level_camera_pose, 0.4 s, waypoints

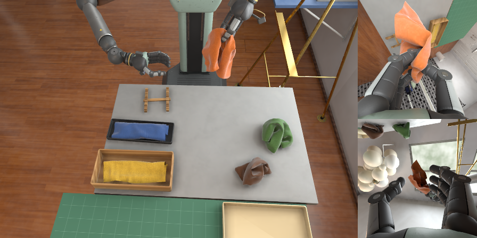R -95 870 839, 96 7 -27, 27 -1 96, 49, tips 0 -34 145, 23 32 147, 0 33 147, -23 33 147. L 148 676 798, -50 79 -34, -9 -44 -89, 0, tips 0 7 145, 23 7 143, 0 -11 150, -23 8 143. Base. Camera 1870, -3 84 54, 100 4 0
R476717460596507473527499596049t500500500i500500500m500500500r500500500 L537669449450579466491456411000t500500500i500500500m500500500r500500500 B500500500

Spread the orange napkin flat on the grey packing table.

R489717455599497487513498599050i500499500 L537669453444580478471456415000t500484492i500501500m500519493r500501500
